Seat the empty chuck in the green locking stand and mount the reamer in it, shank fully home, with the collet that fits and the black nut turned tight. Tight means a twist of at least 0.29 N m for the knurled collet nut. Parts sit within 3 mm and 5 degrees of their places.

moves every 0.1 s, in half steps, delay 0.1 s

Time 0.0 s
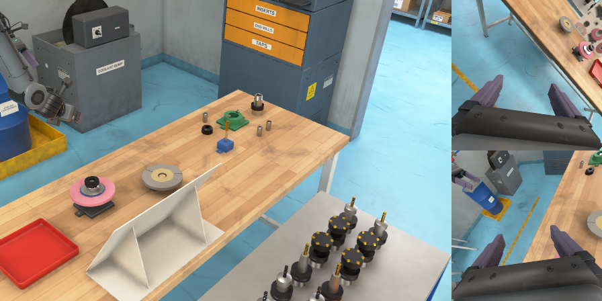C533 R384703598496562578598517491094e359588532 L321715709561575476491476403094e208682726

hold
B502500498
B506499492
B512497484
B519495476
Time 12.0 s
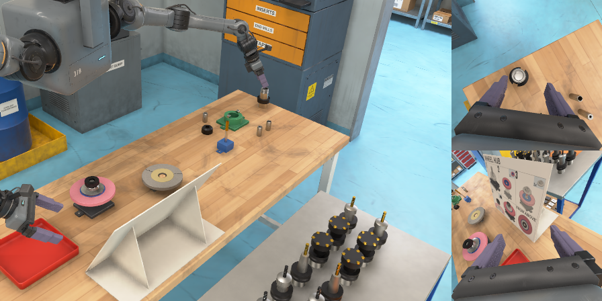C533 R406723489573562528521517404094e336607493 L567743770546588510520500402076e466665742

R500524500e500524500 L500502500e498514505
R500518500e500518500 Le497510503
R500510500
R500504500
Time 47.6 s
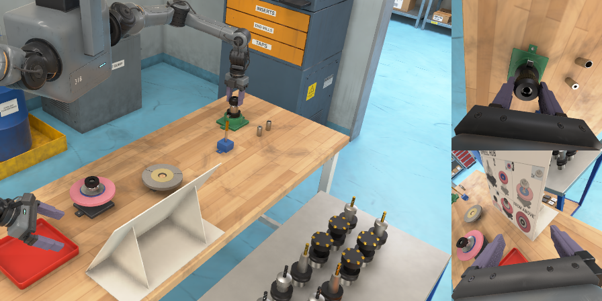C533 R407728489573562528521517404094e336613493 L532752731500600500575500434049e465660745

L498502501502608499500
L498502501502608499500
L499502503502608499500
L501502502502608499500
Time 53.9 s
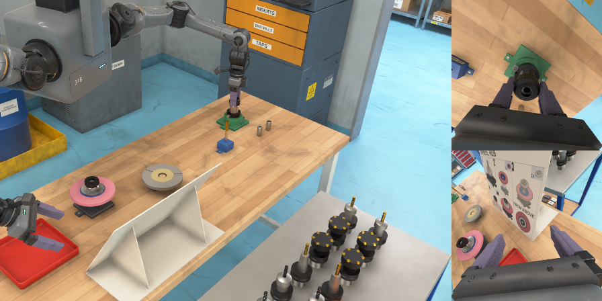C533 R407728489573562527521517404094e336613493 L532752731501600500540500592049e464661746

L499500503502608499500
L501500502502608499500
L501500502504608499500
L501500502504608499500
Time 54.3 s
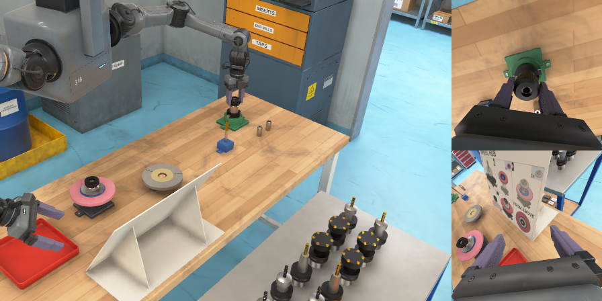C533 R407728489573562527521517404094e336613493 L532752731500600499595500532049e464661746

L501500502502608499500
L501500502502610499500
L501500502501608497500
L501500502501608497500
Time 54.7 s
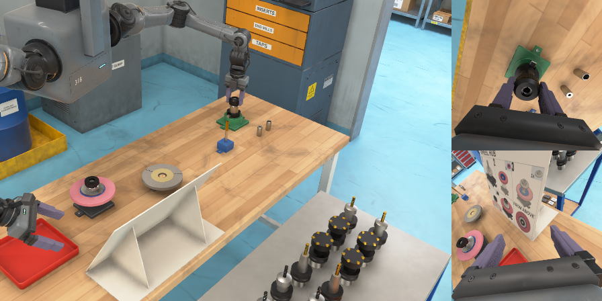C533 R407728489573562527521517404094e336613493 L532752731500600500587500451049e465661745

L501500502502608499500
L501500502502608499500
L501500502500608500500
L501500502500608500500e500490500
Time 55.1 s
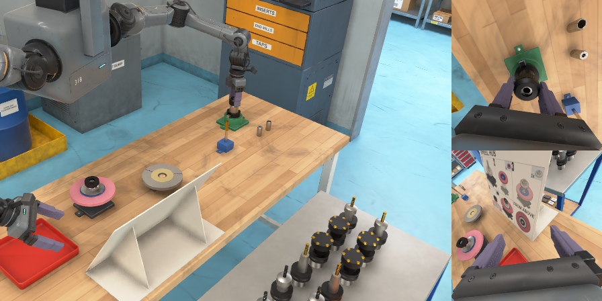C533 R406728489573562527521517404094e336613493 L532752731500600500524500403049e465660746

L501500502502608499500
L501500502502608499500
L501500502502608499500
L500500500502610499500
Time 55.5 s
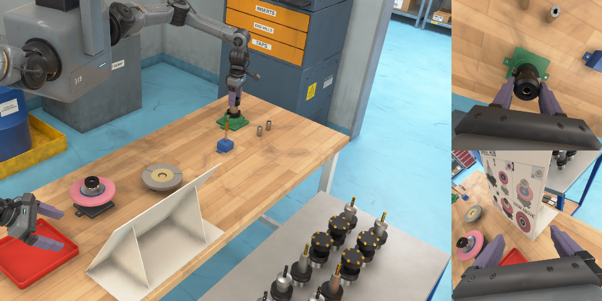C533 R407728489573562528521517404094e336613493 L532752731500600500444500417049e465659746

L500500500502610499500
L500500500502598499500
L501500502502558499500
hold
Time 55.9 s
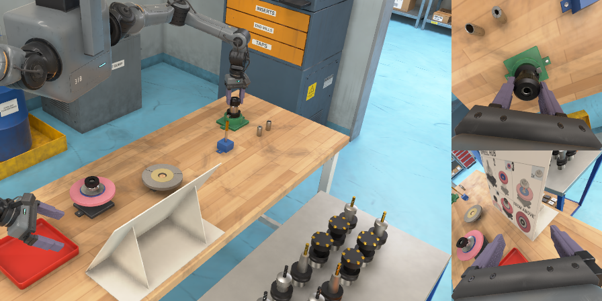C533 R407728489573562528521517404094e336613493 L532752731500600500402500482049e465659746

hold
L500500500502500499511
hold
hold
hold
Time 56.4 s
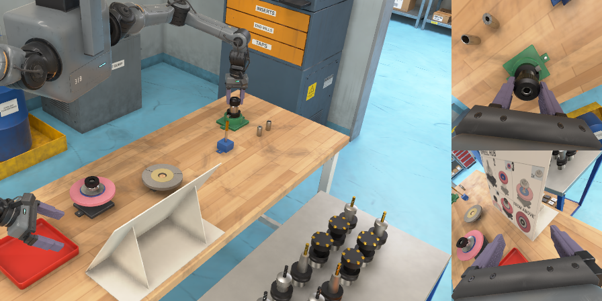C533 R407728489573562528521517404094e336613493 L532752731500600500400500490049e465659745

hold
hold
hold
L500500500500472500500
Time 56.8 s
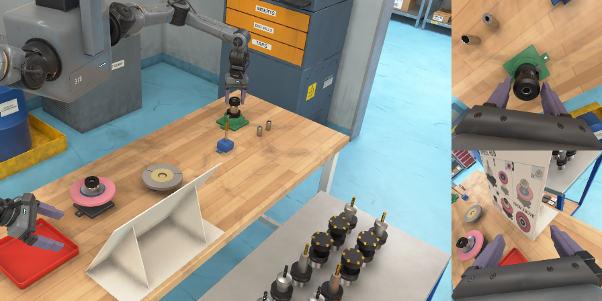C533 R406728489573562527521517404094e336613493 L532752731500600501400501490060e465659745

L500500500500426500500
L500500500499400498500
L500500500499392498500
L498500501500392500500
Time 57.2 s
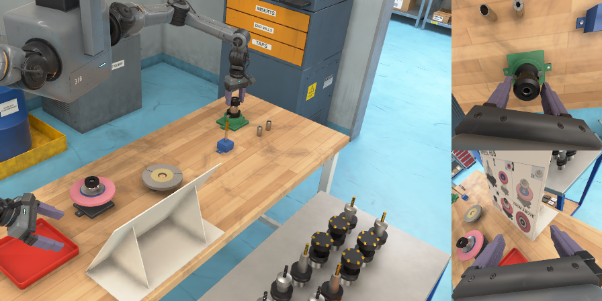C533 R407728489573562527521517404094e336613493 L532752731501600501422501438060e465659746

L500500500498392501500
L502500499497392499500
L500500500499392498500
L500500500500392500500
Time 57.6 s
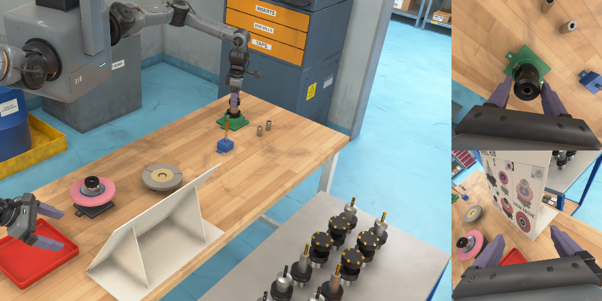C533 R406728489573562528521517404094e336613493 L532752731501600500493500400060e464660746

L500500500500392500500
L500500500500392500500
L500500500500392500500e502496499
L500500500500392500500
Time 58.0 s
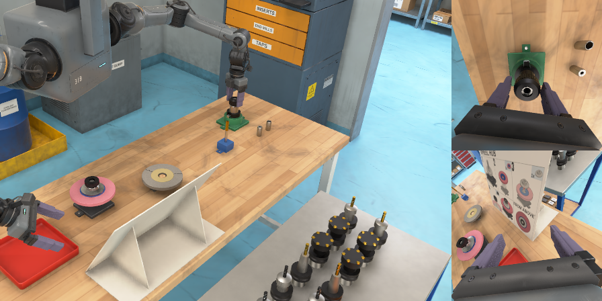C533 R406728489573562527521517404094e336613493 L532753731500600501569500428060e464661746

L502500499499392498500
L500502500499392498500
L498500501498392501500
L500498500498392501500
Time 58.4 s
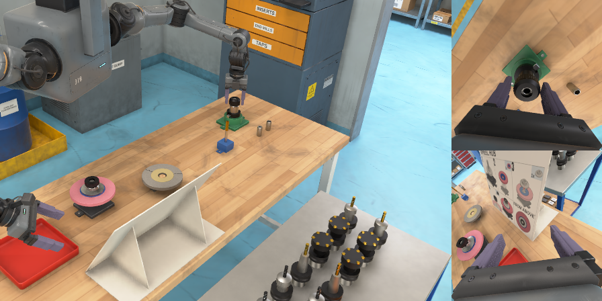C533 R406728489573562527521517404094e336613493 L532753731501600501600499502060e464660746

L500500500500392500500
L500502500500392500500
L500500500499392498500
L500500500500392500500
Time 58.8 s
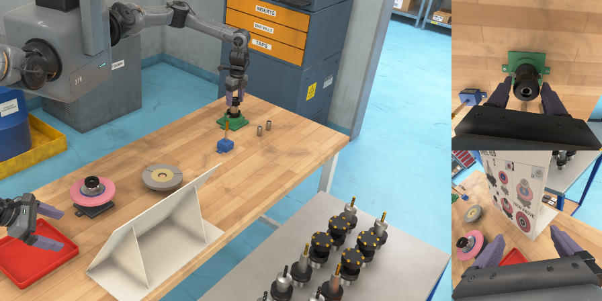C533 R406728489573562527521517404094e336613493 L532753731501600501566499575060e464661745

L500500500498392501500
L499500498497392499500
L500500500499392498500
L500500500500392500500
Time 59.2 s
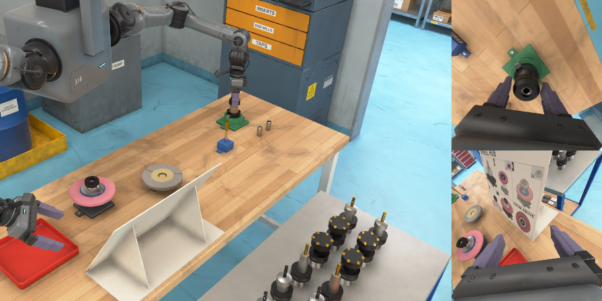C533 R406728489573562527521517404094e336613493 L532752731501600500489500599060e464662746

L500500500498394501500
L500500500500422500500
L500500500500464500500
hold
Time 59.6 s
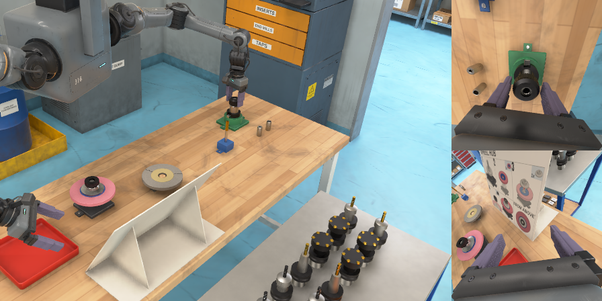C533 R406728489573562528521517404094e336613493 L532753731500600501431500572060e464663745

L500500500500500500460
L499500503500502500460
L500500500500502500460
L500500500500500500460
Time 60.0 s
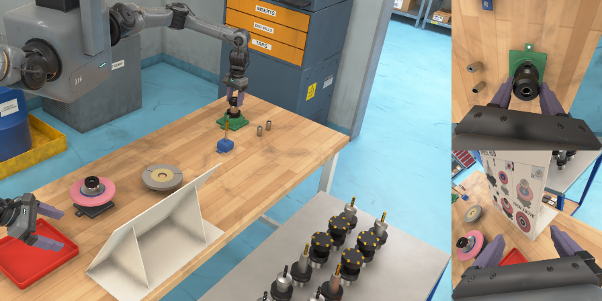C533 R406728489573562527521517404094e336613493 L532753731501600500430500571049e464663745

L498500501500500500490
L498500501500530500490
L498500501500574500490
L498500501500600500500e503488501
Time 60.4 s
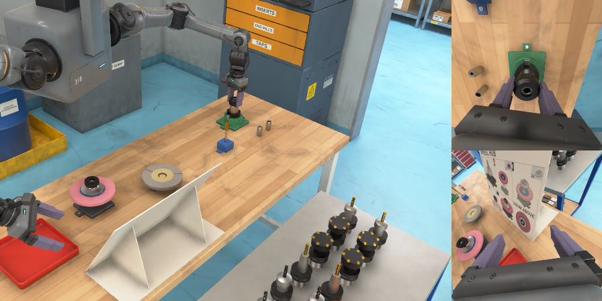C533 R407728489573562527521517404094e336613493 L532753731501600500443500582049e464663745

L498500501500606500500
L500500500503608501500
L498500501503608501500
L499500503502608499500
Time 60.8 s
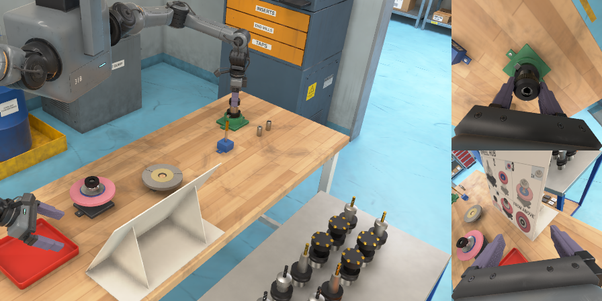C533 R407728489573562527521517404094e336613493 L532753731501600500521500598049e464662745

L499500503503608501500
L499500503503608501500
L499500503502608499500
L499500503502610499500
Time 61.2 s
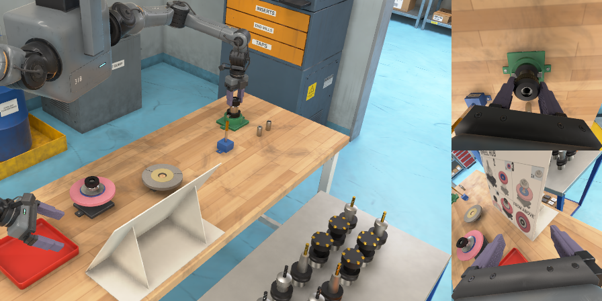C533 R407728489573562527521517404094e336613493 L532753731500600500586500551049e464661745

L501500502502610499500
L501500502502608499500
L501500502502608499500
L501500502502608499500
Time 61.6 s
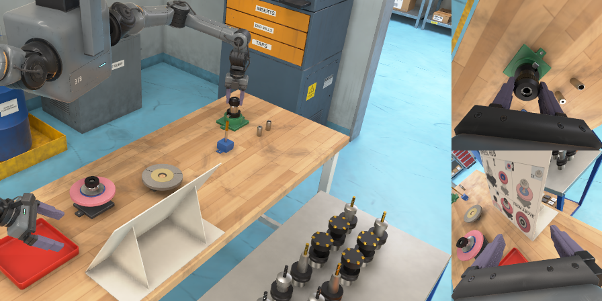C533 R406728489573562527521517404094e336613493 L532753731500600500596500471049e465661745

L501500502501608497500
L501500502501608497500
L501500502502608499500
L501500502502608499500
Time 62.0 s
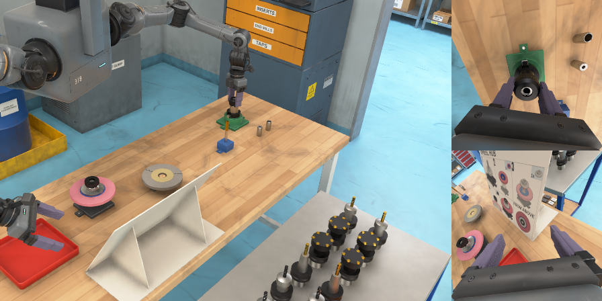C533 R406728489573562527521517404094e336613493 L532753731500600500543500410049e465660745

L501500502502608499500
L501500502500608500500
L501500502502608499500
L501500502502608499500
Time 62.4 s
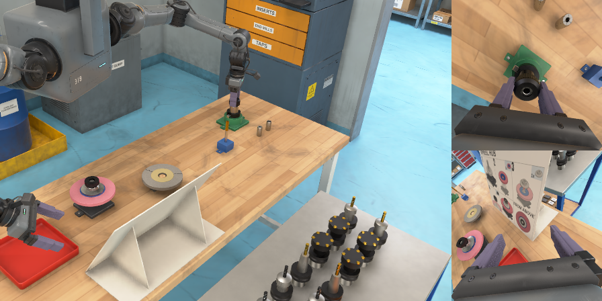C533 R406728489573562527521517404094e336613493 L532753731500600500462500407049e465660745

L501500502502608499500
L501500502502608499500
L500500500502608499500
L500500500502580499500
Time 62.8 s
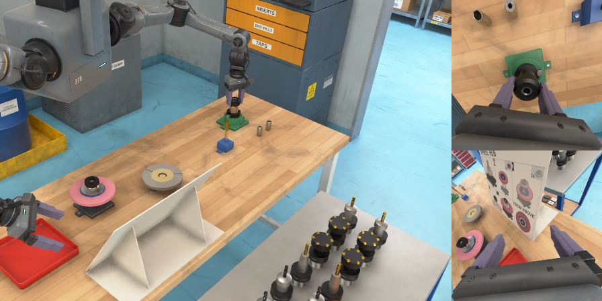C533 R407728489573562527521517404094e336613493 L532753731500600500406500465049e465660745

L500500500502536499500
hold
hold
L500500500502500499511
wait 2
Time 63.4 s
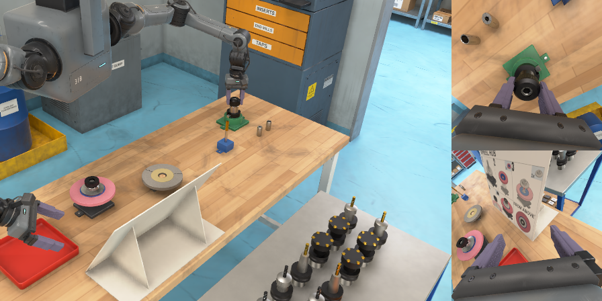C533 R407728489573562528521517404094e336613493 L532753731500600500400500490049e465659745

hold
hold
hold
L500494500498496501500
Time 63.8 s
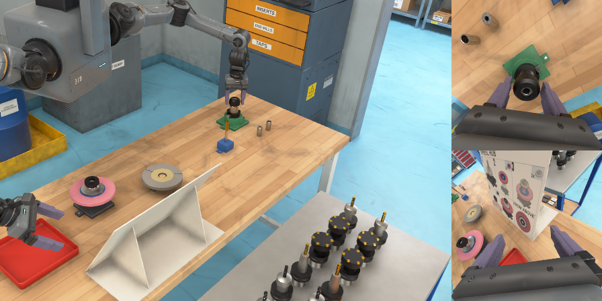C533 R406728489573562527521517404094e336613493 L532753731501600501400501490060e465659745

L498474501496484500500
L497450497492470496500
L493428481488454496500
L485422461486444497484
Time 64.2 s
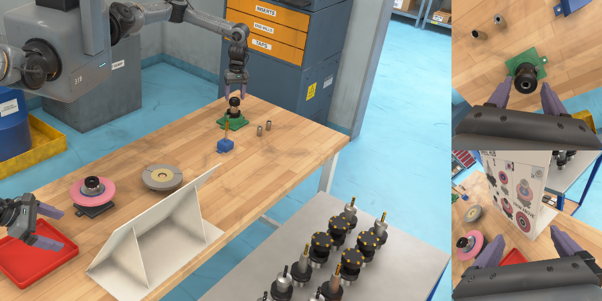C533 R407728489573562528521517404094e336613493 L531745730502600496404501474060e463657747

L476436436487440494500
L471456417486440492500
L465476406486440490500
L466492402487440488500
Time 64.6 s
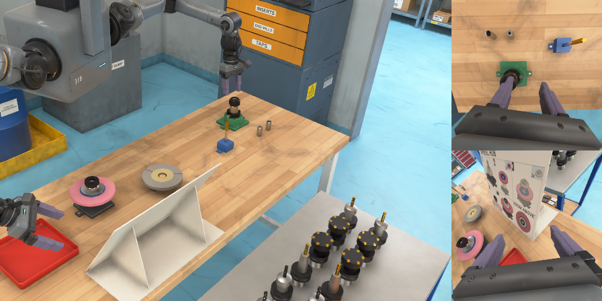C533 R406728489573562528521517404094e336613493 L526732715511599490425502434047e455649752

L468506401489440487500
L468518401489438487500
L470530402491438486500
L472540408494440485500
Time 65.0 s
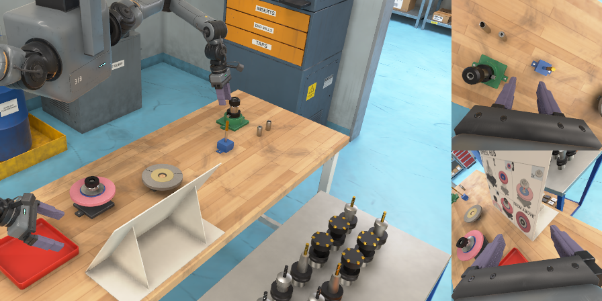C533 R407728489573562528521517404094e336613493 L519735694526596491463501407044e453647753

L477556419496440484500e563564458
L480568435497442486500
L489562459500452487500
L494552483501466491500
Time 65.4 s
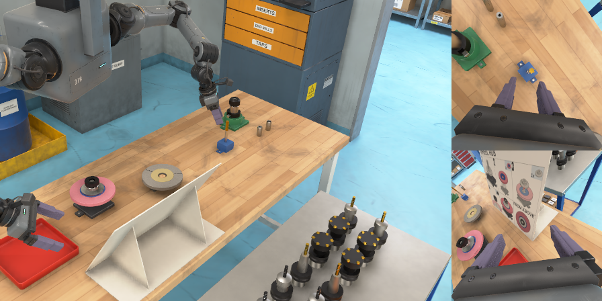C533 R406728489573562527521517404094e336613493 L514747677538592503506500400044e466661745

L499528496500482496500
hold
hold
hold
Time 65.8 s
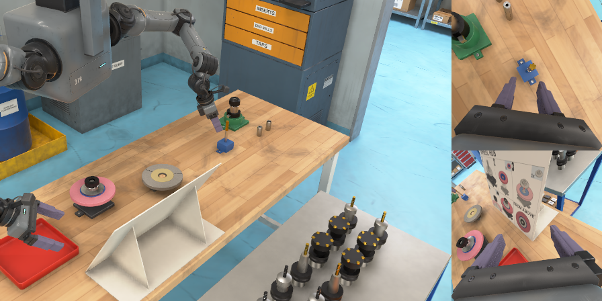C533 R407728489573562527521517404094e336613493 L514752676541591508518501402044e470667740

hold
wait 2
L509512501
L518526502
L522532502
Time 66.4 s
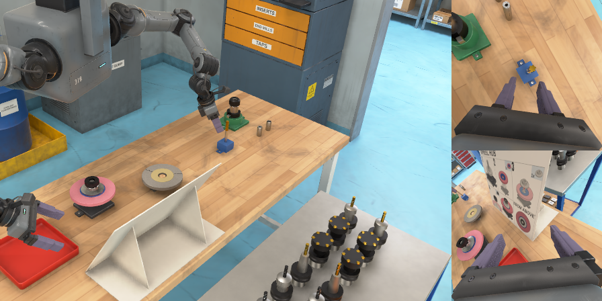C533 R406728489573562527521517404094e336613493 L515754676540591508518501402044e470667739

L522532502
L520530503498500501500
L520528501
L511518502
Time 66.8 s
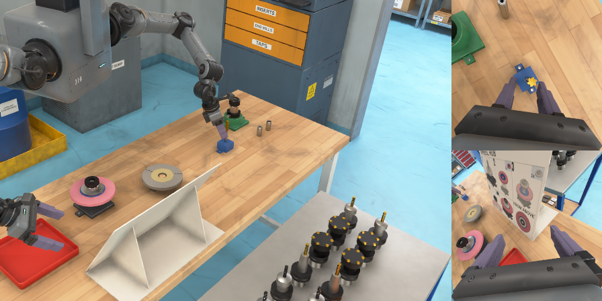C533 R406728489573562527521517404094e336613493 L520761677540591508518500402044e470670738

hold
hold
L500498500500500500460
L500500500500500500460
L500500500499500498460
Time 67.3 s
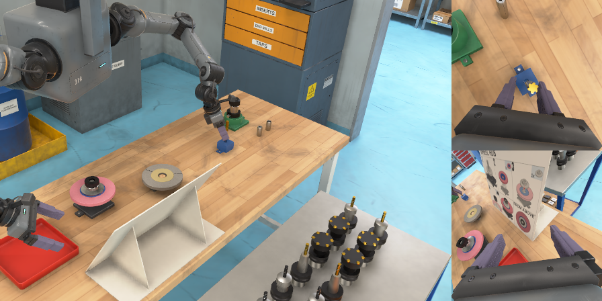C533 R406728489573562527521517404094e336613493 L521763677540591507518500402044e471671738

L500500500
L500500500500500500466
hold
hold
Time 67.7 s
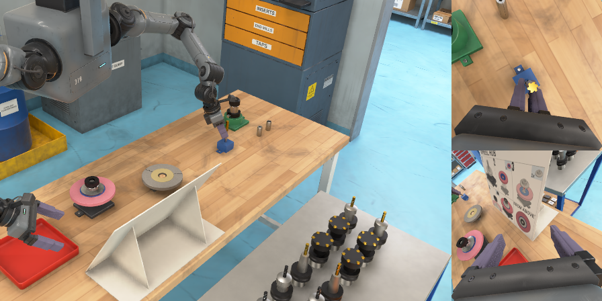C533 R406728489573562527521517404094e336613493 L521763677541591507518500402011e470671738

hold
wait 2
L500480500
L500458500
L501448502500498500500
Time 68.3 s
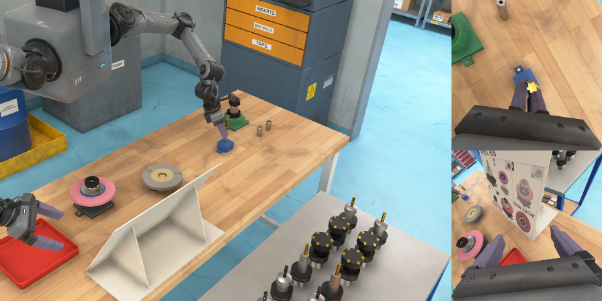C533 R406728489573562527521517404094e336613493 L521760677541591507518500402010e470670739

L503444508500496500500
L508440533501486502500
L512438562500476500500
L514442578500474500500
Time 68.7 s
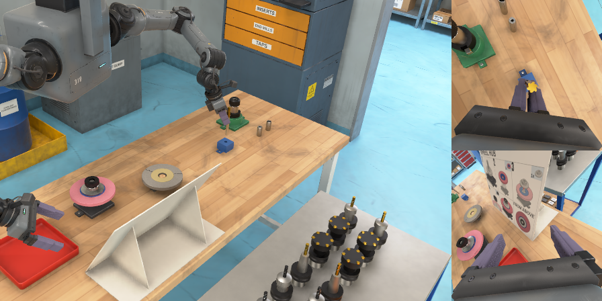C533 R406728489573562527521517404094e336613493 L522747682540591510526499403010e470665741

L517446586500472500500
L517450587500472500500
L518454589502472499500
L519458591502472499500
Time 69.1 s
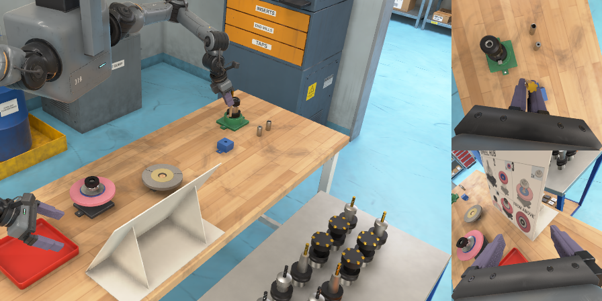C533 R406728489573562528521517404094e336613493 L526735701537591518545499411010e463656747

L517462594501472502500
L518466596500472500500
L517476592500472500500
L513498570500476500500
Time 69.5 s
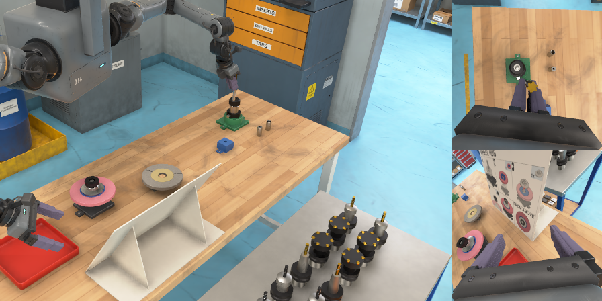C533 R406728489573562528521517404094e336613493 L529727722532591526564500423010e456650752

L508518544502484499500
L503518520502492499500
L502506506
hold
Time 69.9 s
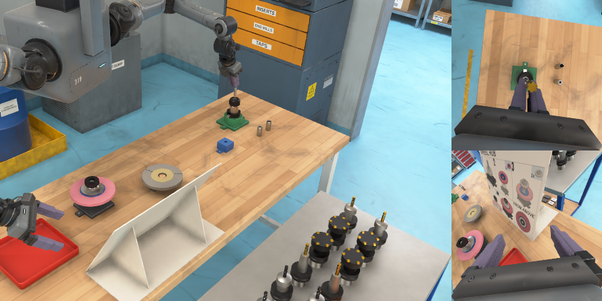C533 R406728489573562527521517404094e336613493 L531730730529591529571500430010e455649752

hold
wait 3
L500508500
L501518502501500497500
L503522501
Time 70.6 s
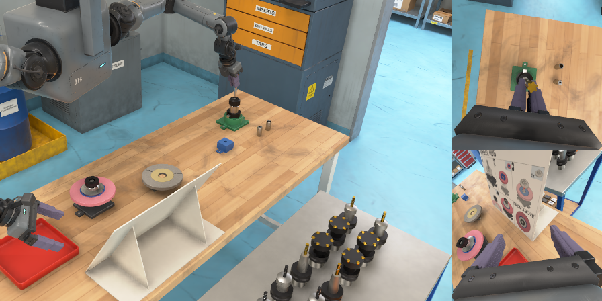C533 R406728489573562527521517404094e336613493 L531730730529591529571500430010e455649752

L500520500
L500526500
L500536500
L502538499
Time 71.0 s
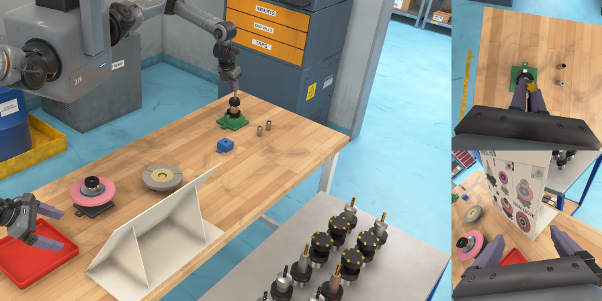C533 R406728489573562527521517404094e336613493 L531736730530591530571500430010e455650752

L502532499
L500524500
L500518500
L500510500
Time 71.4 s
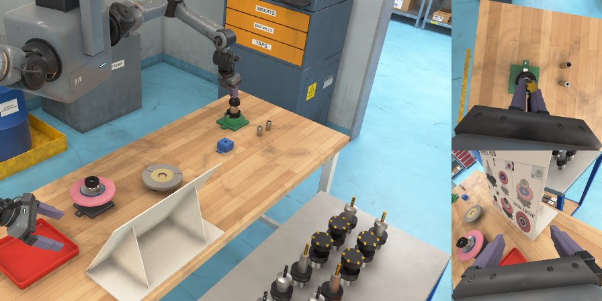C533 R406728489573562527521517404094e336613493 L531743730530591530571500430010e457652751

hold
L500502500
hold
L500502500500500500540
L500502500500500500540
L500502500500500500540
L500502500500500500540
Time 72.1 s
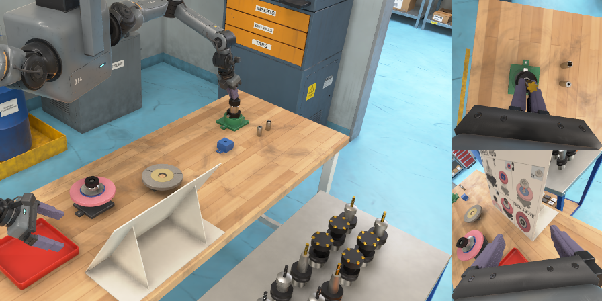C533 R407728489573562527521517404094e336613493 L531744730530591530571500430010e457652751

L500502500500500500540
L500500500500500500532
hold
hold
